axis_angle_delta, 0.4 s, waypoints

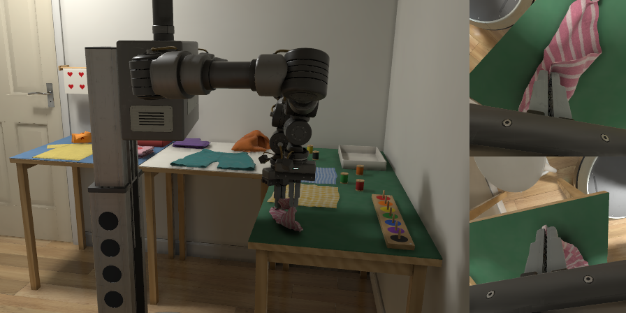R 442 -159 892, 0 0 -100, -99 14 0, 2. L 413 7 825, 0 0 -100, 89 45 0, 3. Base. Camera 314 -1356 1332, -3 97 -25, 100 4 1

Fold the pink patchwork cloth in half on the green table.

right position: 0.2 0.7 2.1; rotation: -0.29 0.81 0.51 0.1; gripper: 0.0
left position: 1.7 1.9 4.4; rotation: 0.02 0.02 -1.00 11.4; gripper: 0.6
base: 0.0 0.0 0.0
